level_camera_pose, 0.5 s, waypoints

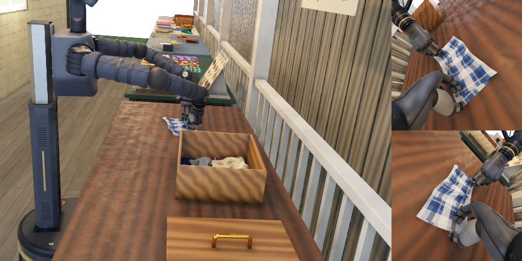R 33 668 1889, 3 99 -15, -19 15 97, 26, tips 15 26 125, 23 67 125, 6 67 125, -10 40 66, -21 39 59. L -14 667 2119, -2 99 15, -19 -15 97, 26, tips 15 -26 124, 24 -67 126, 6 -68 125, -10 -40 66, -22 -39 59. Base. Camera 686, 3 33 94, 100 -8 0
R508667722503599485481515597026t500500500i500500500m500500500r500500500l500500500 L497667780498599515481485597026t500500500i500500500m500500500r500500500l500500500 B500500500

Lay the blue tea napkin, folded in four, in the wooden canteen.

R508668722503599485481516597028t500499500i500502500m501501500l499500500 L496668783497599515481484597027i500498500m500500499
